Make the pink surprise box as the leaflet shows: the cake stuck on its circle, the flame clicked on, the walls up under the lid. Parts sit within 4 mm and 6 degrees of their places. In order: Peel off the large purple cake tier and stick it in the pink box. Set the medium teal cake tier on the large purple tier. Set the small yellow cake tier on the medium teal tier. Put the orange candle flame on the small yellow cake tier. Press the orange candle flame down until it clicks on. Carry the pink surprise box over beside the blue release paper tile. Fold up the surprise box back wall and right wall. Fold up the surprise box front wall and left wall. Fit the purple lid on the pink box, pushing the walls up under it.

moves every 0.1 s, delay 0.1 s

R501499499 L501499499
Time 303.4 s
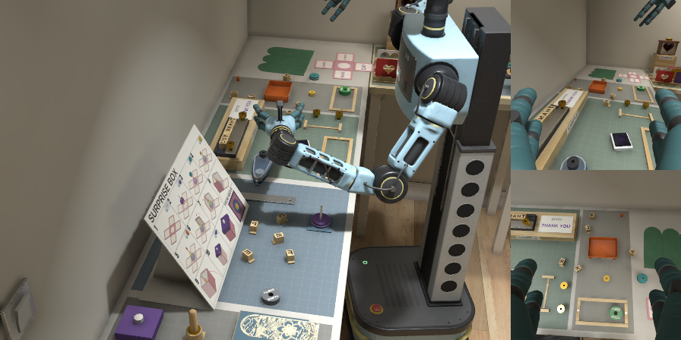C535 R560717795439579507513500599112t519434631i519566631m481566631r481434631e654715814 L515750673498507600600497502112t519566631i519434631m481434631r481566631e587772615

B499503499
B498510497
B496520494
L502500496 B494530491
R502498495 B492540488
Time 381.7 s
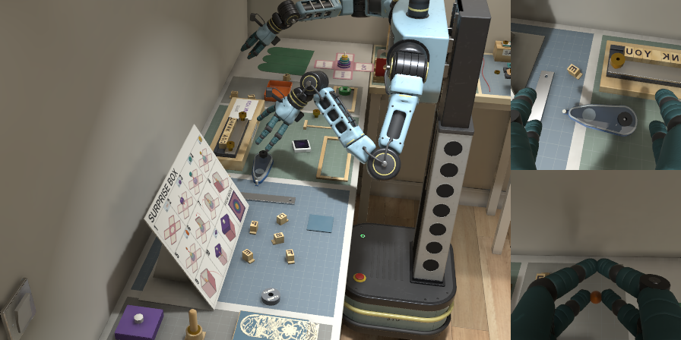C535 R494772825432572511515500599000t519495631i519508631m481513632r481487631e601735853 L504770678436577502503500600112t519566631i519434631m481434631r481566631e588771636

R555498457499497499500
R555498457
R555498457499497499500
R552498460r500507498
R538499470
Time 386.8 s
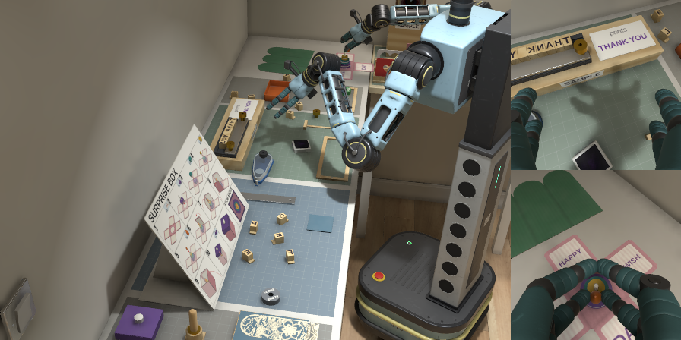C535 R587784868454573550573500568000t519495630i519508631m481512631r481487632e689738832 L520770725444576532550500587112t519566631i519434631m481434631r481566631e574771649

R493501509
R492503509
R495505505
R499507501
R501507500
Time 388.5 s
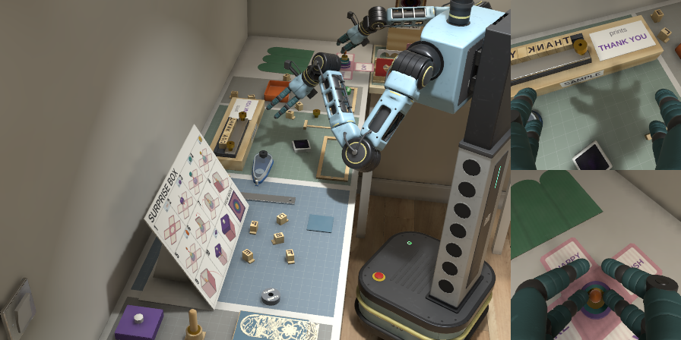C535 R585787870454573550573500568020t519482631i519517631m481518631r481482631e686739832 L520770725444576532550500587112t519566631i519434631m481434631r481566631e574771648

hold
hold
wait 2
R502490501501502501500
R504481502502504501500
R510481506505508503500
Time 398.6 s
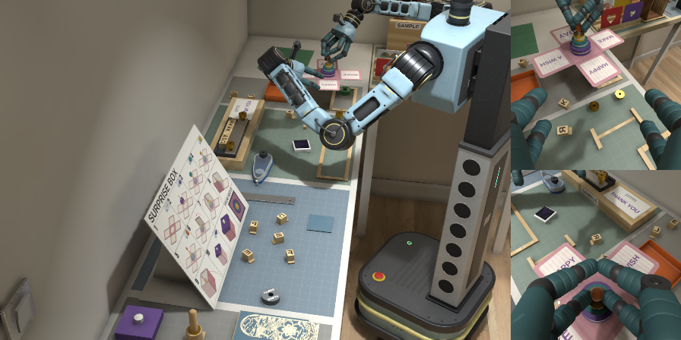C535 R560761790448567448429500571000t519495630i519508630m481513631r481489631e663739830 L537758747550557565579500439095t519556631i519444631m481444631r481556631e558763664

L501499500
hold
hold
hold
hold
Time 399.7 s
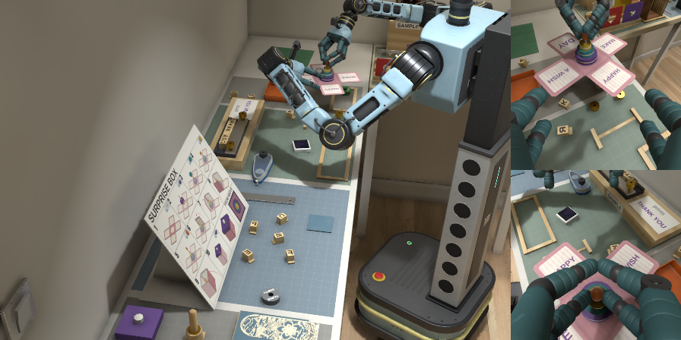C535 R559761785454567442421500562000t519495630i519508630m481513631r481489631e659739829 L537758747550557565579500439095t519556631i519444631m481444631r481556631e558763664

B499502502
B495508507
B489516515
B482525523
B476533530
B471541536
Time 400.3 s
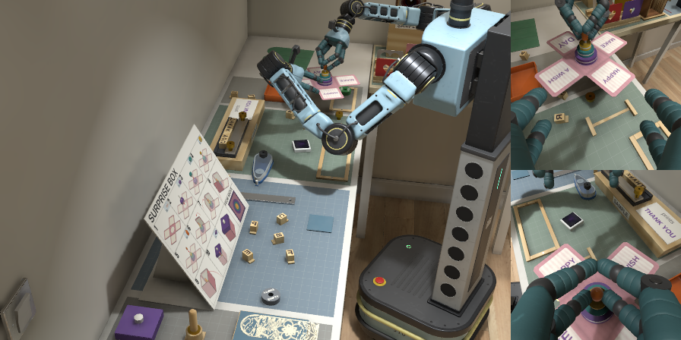C535 R556762771457567439418500558000t519495630i519508630m481513631r481489631e651739817 L535758733547558567582500443095t519556631i519444631m481444631r481556631e561763646

R501499498 B467546542
B464551547
Ri500497498 B461554550
B459556552
Ri500497499 B458556552
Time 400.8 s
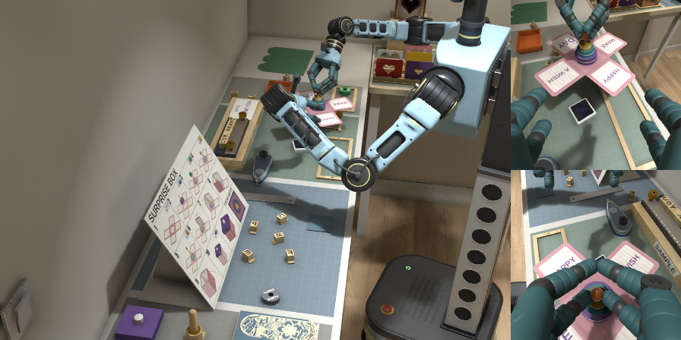C535 R547762722468567433410500544000t519495630i519508630m481513631r481489631e633739781 L533758680535557574590500457095t519556631i519444631m481444631r481556631e573763598

Rt500501499i500497499 B459556552
B460554550
B463551547
B467546543
Rt500502500 B471540537
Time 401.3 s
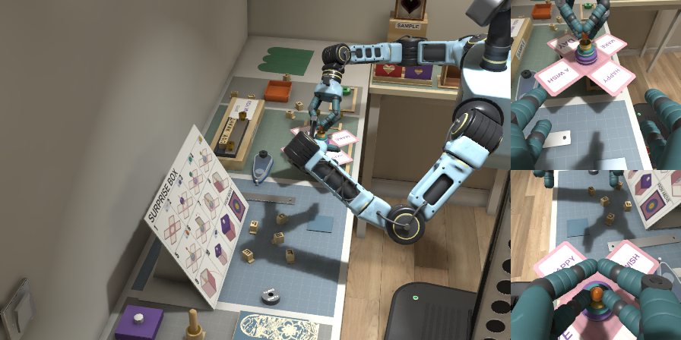C535 R547761666480567429404500527000t519495630i519508630m481513631r481489631e622739742 L541758622521557579597500474095t519556631i519444631m481444631r481556631e594763551

B476533531
B482526524
B488518516
Rt500502499 B494509508
R500500502i500496499
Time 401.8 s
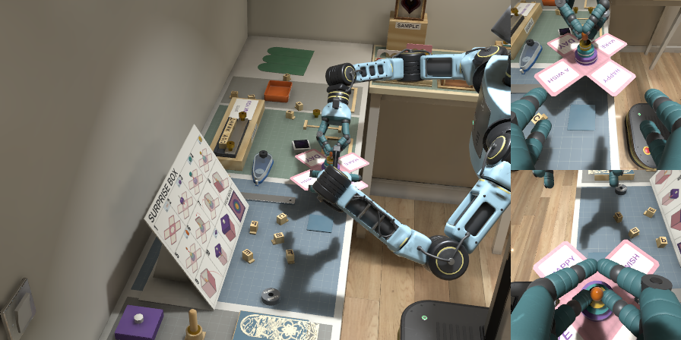C535 R552761639487567427402500518000t519495631i519508630m481513631r481489631e619739724 L549758595514557581599500483095t519556631i519444631m481444631r481556631e606763532

hold
hold
hold
hold
hold
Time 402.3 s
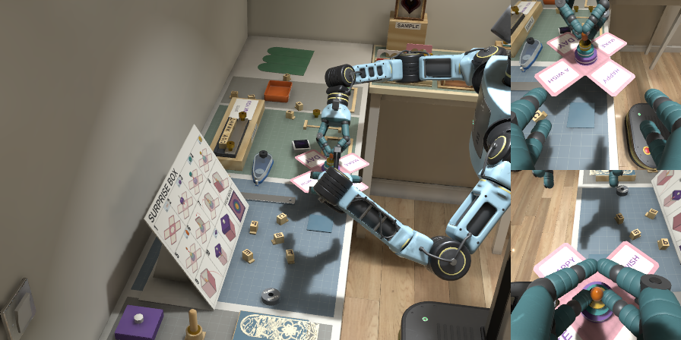C535 R551761639487567427402500518000t519495630i519508631m481513631r481489631e619739724 L549758595514557581599500483095t519556631i519444631m481444631r481556631e607763532

hold
hold
hold
hold
R502512500 L497516506
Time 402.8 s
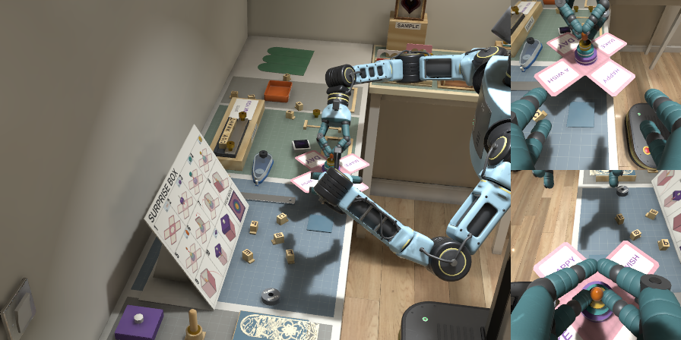C535 R551761639487567427402500518000t519495630i519508631m481513631r481489631e619739724 L549758595514557581599500483095t519556631i519444631m481444631r481556631e607763531

R502525501 L493532513
R503536501 L491545519
R503539502499500500500 L491548521
R504538503497501501500 L495544520
R504536506494501502500 L499539518
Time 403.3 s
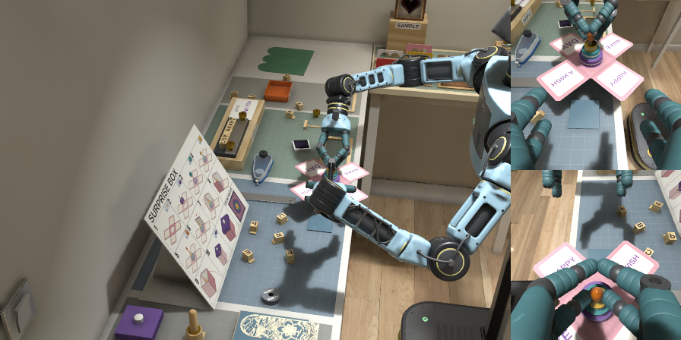C535 R552773639487567427402501518000t519495630i519508631m481513631r481489631e621745724 L546772601514557581599500483095t519556631i519444631m481444631r481556631e608767536

R504532509489500503500 L502535518
R504527512486500503500 L504531517
R503518510488500502500 L503522512
hold
hold
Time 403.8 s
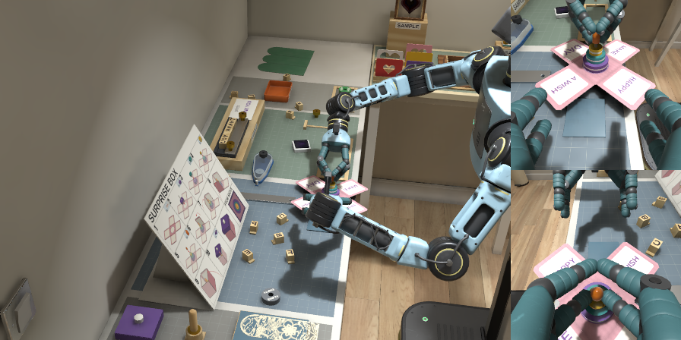C535 R553784642485555418402500518000t519495630i519508631m481513631r481489631e628752725 L546785607514557581599500483095t519556631i519444631m481444631r481556631e610770539

hold
hold
hold
Ri500497498
L501502501
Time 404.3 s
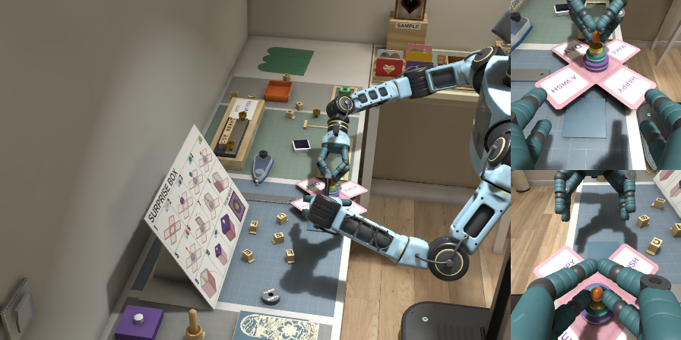C535 R553784643485554417402500518000t519495630i519508631m481513631r481489631e628752725 L546786607514557581599500483095t519556631i519444631m481444631r481556631e610770539

R501498500 L502512503
R501497500i500497499 L504523506
R501497500 L505530510500499500500
L505529513
L504522516
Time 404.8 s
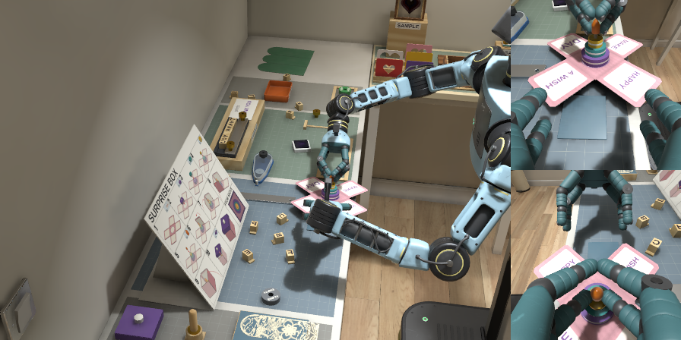C535 R553784643485554417402500518000t519495630i519509630m481513631r481489631e628752725 L547793610514557581599500483095t519556631i519444631m481444631r481556631e612772541

L505513518
L504506519
R501500499 L504502518
R501504498502500500500 L503500513
R500509496504500500500
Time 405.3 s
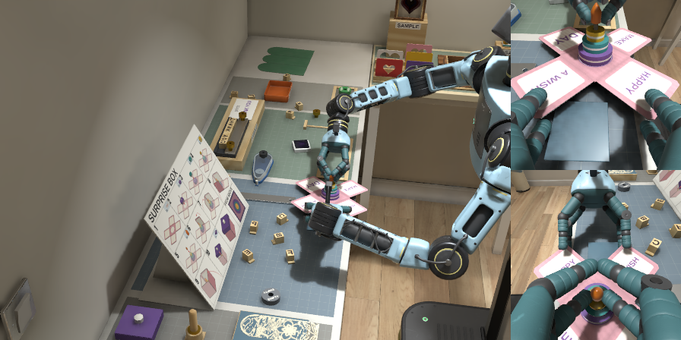C535 R553784643485554417402500518000t519495630i519509630m481513631r481489631e628752725 L548798617513557581599500484095t519556631i519444631m481444631r481556631e612774545

R500511496505500500500
R500512495505500499500
R500511495506500499500
R500512494508500499500
R500511494509500499500
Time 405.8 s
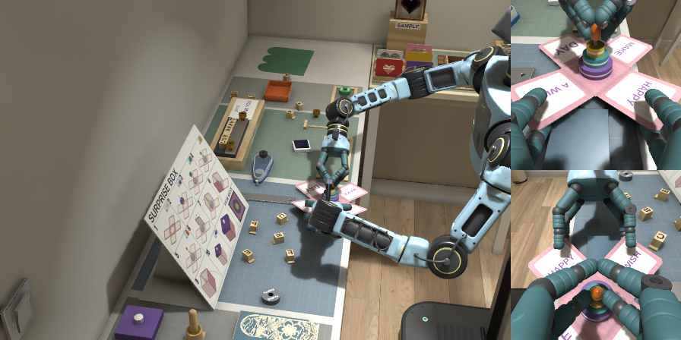C535 R552788641486560421402500518000t519495630i519509630m481513631r481490631e626752723 L548798618513557581599500484095t519556631i519444631m481444631r481556631e612774545

R500511494509500499500i500496499 L501498501
L502493504
R501506497 L502487509
R501506498 L502484513
L503484515
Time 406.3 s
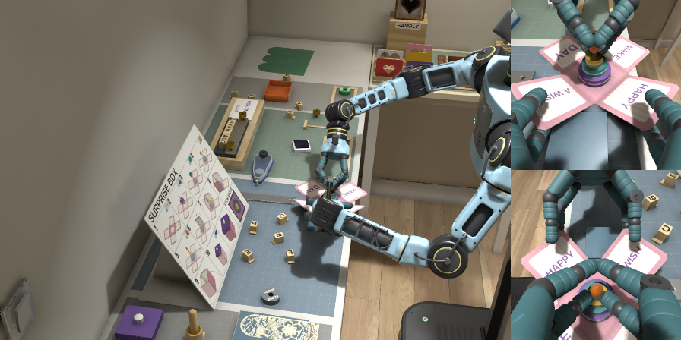C535 R552790640486567427402499518000t519495630i519508631m481511629r481490631e624751722 L549795619513557581599500484095t519556631i519444631m481444631r481556631e611774545

L503485517
L504486518
L503487519
L503489520
L504491520m500500499r500500499
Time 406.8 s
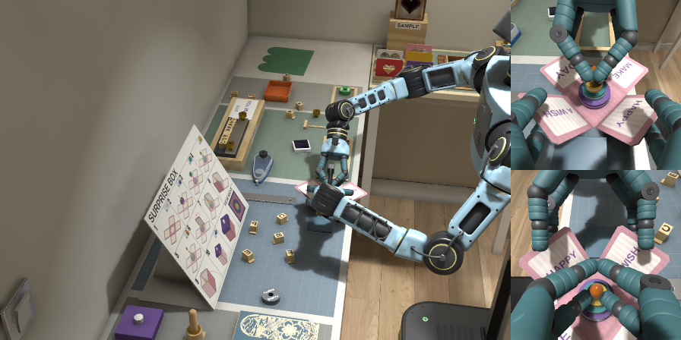C535 R552790640486567427402498518000t519495630i519508631m481511629r481489631e623751722 L550790627513558581599500484095t519556631i519444631m481444631r481556631e609773549

L504493519
L503494515
L502496512
hold
hold
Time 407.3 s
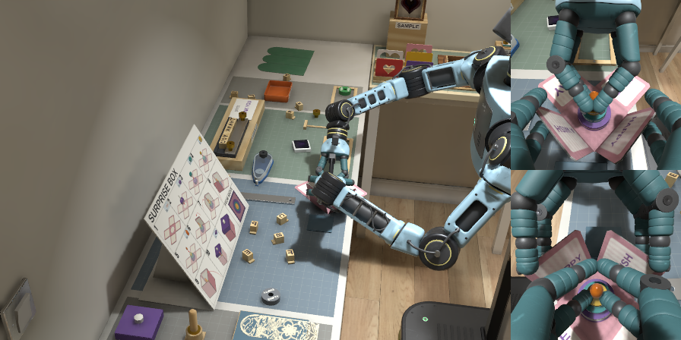C535 R552790640486567427402498518000t519495630i519508631m481511629r481489631e623751722 L551787633513557581599500484095t519556631i519444631m481444630r481556630e608773552

Lm500500501r500500501
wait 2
Lr500499501
hold
L500500499
L499500499
hold
Lr500498500
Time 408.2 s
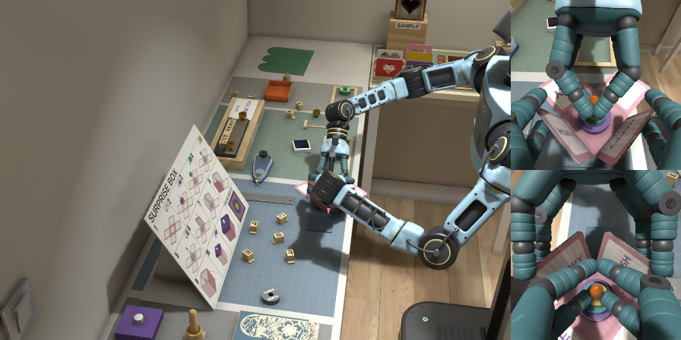C535 R552790640486567427402498518000t519495630i519508631m481511629r481489631e623751722 L551787634513557581599500484095t519556631i519444631m481443631r481557631e608773552

hold
hold
hold
hold
L499504490t500498501i500503501m500504501r500497501
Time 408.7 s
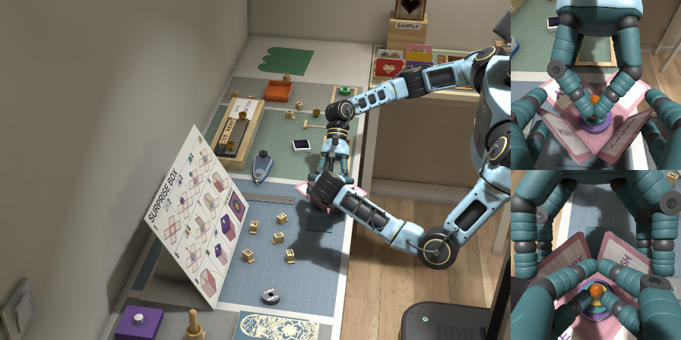C535 R552790640486567427402498518000t519495630i519508631m481511629r481489631e623751722 L551787634513557581599500484095t519556631i519444631m481443631r481556631e608773552

L497507480t500492501i500512502m500513502r500488502
L496512472t500485502i500522502m500523502r500478502
L495514470t500482500i500528500m500528500r500472500
L495517471t500505499i500493498m500493498r500507498
L496518472
